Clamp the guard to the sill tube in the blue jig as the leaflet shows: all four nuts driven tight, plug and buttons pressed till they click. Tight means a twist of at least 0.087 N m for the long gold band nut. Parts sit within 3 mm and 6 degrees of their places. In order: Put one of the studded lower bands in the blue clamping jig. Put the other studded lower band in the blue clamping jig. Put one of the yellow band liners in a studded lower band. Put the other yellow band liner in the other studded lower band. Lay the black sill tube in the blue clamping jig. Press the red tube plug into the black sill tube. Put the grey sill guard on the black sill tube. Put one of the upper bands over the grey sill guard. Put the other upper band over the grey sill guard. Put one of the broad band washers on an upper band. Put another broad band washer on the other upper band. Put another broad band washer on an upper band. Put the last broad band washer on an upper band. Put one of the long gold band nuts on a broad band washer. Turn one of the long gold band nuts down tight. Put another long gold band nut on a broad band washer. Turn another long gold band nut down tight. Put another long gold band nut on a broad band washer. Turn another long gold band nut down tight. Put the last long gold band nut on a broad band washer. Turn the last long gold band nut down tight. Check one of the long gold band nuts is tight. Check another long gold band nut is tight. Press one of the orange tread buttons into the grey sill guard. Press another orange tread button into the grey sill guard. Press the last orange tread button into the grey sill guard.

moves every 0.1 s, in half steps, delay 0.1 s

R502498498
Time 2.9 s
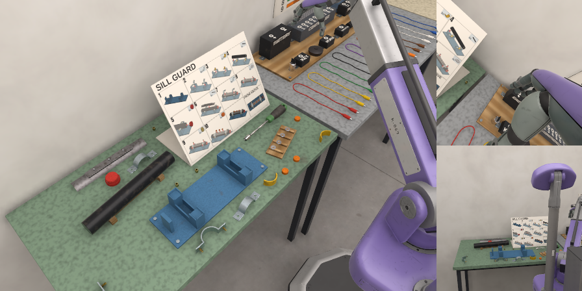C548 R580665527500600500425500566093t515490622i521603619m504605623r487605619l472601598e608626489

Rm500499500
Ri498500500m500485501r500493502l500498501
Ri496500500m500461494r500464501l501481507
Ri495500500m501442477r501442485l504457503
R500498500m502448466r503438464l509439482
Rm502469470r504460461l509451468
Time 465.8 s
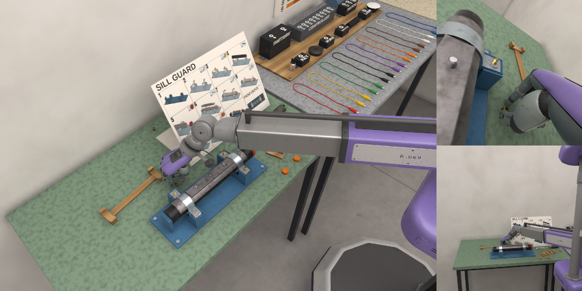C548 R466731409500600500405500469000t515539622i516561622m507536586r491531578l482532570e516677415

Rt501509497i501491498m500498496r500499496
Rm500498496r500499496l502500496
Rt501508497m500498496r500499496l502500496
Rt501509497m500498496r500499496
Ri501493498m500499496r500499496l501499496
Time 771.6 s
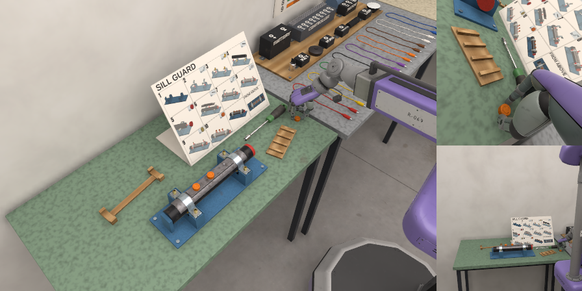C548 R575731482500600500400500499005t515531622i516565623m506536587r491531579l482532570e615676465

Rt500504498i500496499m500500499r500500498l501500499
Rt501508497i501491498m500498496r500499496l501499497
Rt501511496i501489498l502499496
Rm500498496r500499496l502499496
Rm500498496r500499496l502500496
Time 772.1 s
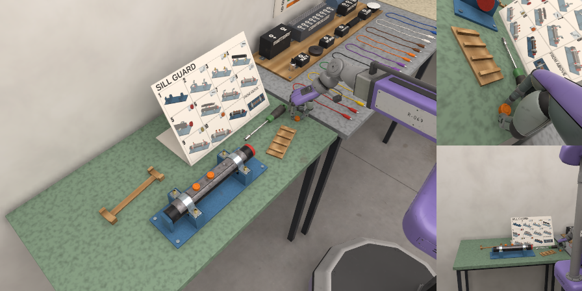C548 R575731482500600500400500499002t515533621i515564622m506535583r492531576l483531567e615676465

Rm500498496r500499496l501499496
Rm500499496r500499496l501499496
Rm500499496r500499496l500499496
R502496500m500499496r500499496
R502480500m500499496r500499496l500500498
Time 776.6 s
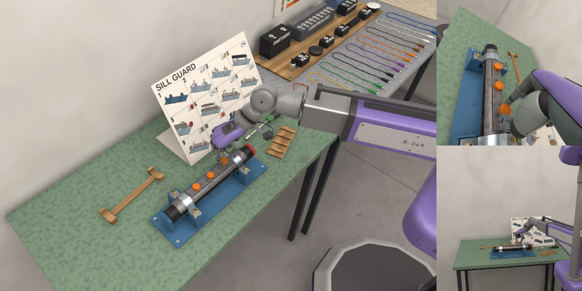C548 R505705412498600500403498474001t514533622i515564623m507533570r492529564l483531556e556655414

R502510500
R502508500t502509497
R502506500
R502504502
R502504502
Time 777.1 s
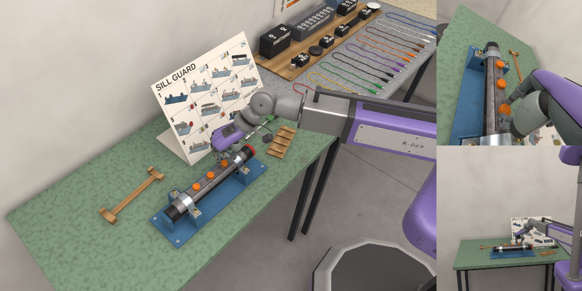C548 R505707411498600500403498474001t515533622i515564623m507533570r492529564l483531556e556657414

R502502502
R502502500
hold
hold
R502498502t501508497i501491498
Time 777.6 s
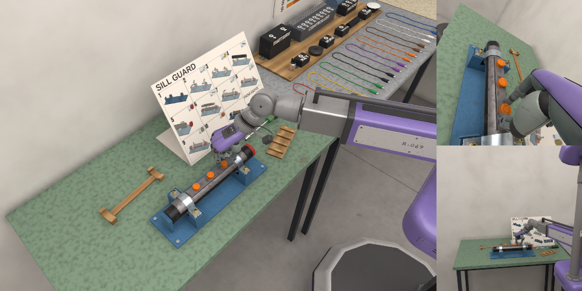C548 R505708411498600500403498474001t515533622i515564623m507533570r492529564l483531556e556658414

R502496502t500503499i500496499r500500499
R502498502t500499500i500501500r500500501
Rr499500500
Ri500501500r500500499
R502496500t500499500i500501500r500500499
R502492500t500498500i500502500
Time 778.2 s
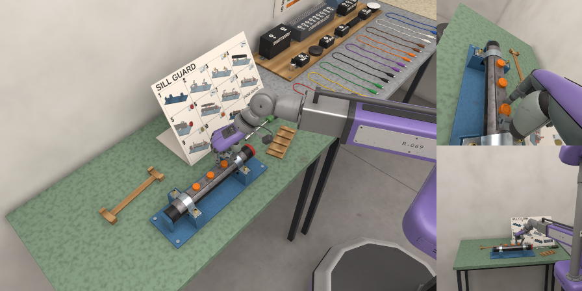C548 R505708412498600500403498474003t515531622i515566623m507533570r492529564l483531556e556658414

R502488500t500492500i500507500m500500503r500500503l500500502
R502484502t500492500m500500506r499501507l500500505
R502480500m499502511r499501506l500500510
R496480499m500502507l500500506
R489482496m500501504r500501503l500501508
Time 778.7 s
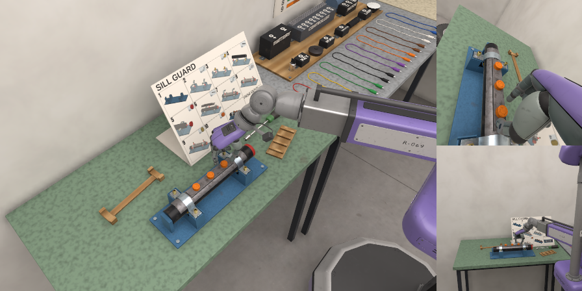C548 R505705411498600500403498474015t515523622i515573623m507534578r492530571l483531563e556656414

R477488494m500501503r500501503l500501506
R470494493r500501503l500501506
R477498494m500501503r500501503l500501502
R491498497m500501503r500500502l500501502
Rm500501503l500501502
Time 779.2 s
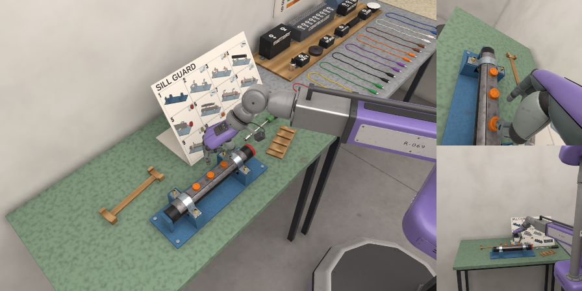C548 R499704410498600500403498474017t515523622i515573623m507535583r492531577l482532569e550654413

Rm499501503
hold
R500500500
R498504502
R498508502m500500501
R498510502
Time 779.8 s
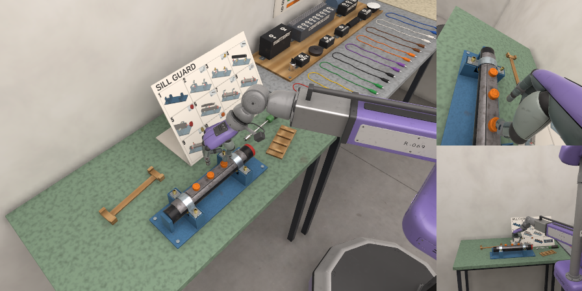C548 R499704410498600500403498474017t515522622i515573623m506536586r492531578l482532570e550654413

R500508500
R502508500
R502508500
R502512500
R502514500t501499501
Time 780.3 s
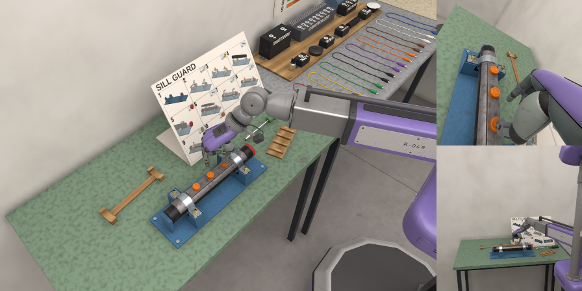C548 R499706410498600500403498474017t515522621i515573623m506536587r492531578l482532570e550656414

hold
hold
hold
R500502502t502498502
R500492502
R502476502
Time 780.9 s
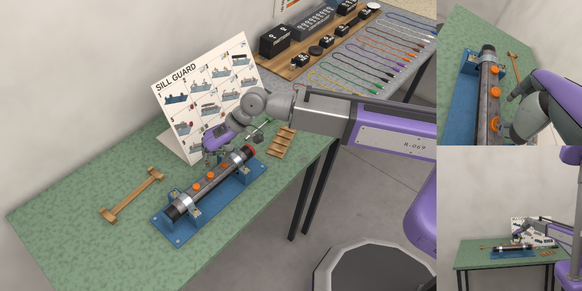C548 R499706410499600500403499474017t514523621i515573623m506536587r492531578l482532570e549656413

R504462499
R504468501t500500499
R502484502t499501499
hold
R502498500
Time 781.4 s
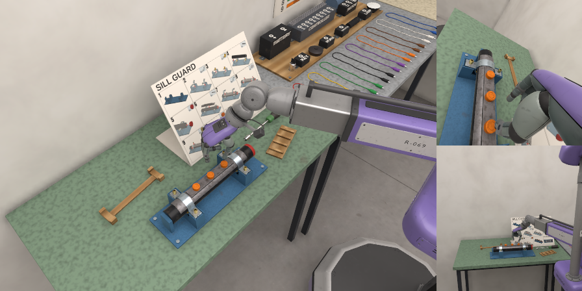C548 R499701410498600500403498474018t515522622i515573623m506536587r492531578l482532570e550652414

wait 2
R510474498t500496500i499503500
R518448497t500493500i499507500
R528420495t500490500i499510500
R532408495t500491500i500509500
R534404494
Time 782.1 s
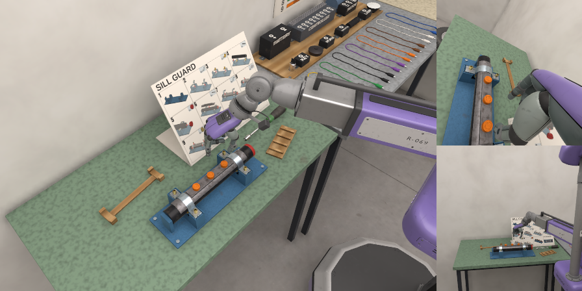C548 R502690410498600500403498474029t515514622i515581623m506536587r492531578l482532570e552645413

R534406494
R528420495
R522436496
R514462498
hold
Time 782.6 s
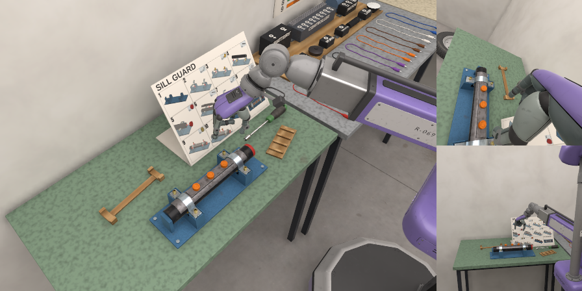C548 R508672408498600500403498474035t515510622i515585623m506536587r492531578l482532570e558629412

hold
hold
hold
R502498502
hold
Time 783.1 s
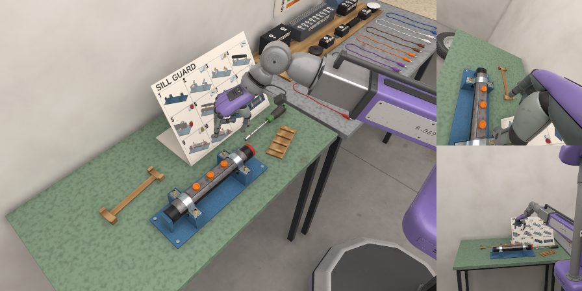C548 R509671408498600500403498474035t515510622i515585623m506536587r492531578l482532570e559627412

hold
hold
hold
hold
hold
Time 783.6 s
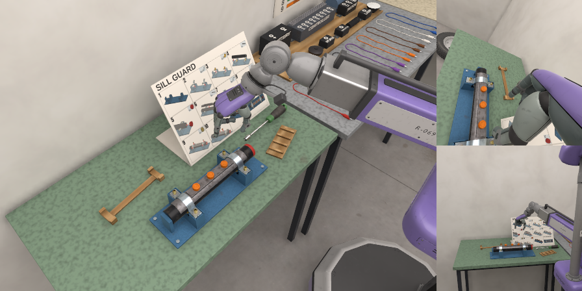C548 R509671408498600500403498474035t515510622i515585623m506536587r492531578l482532570e559627412

done
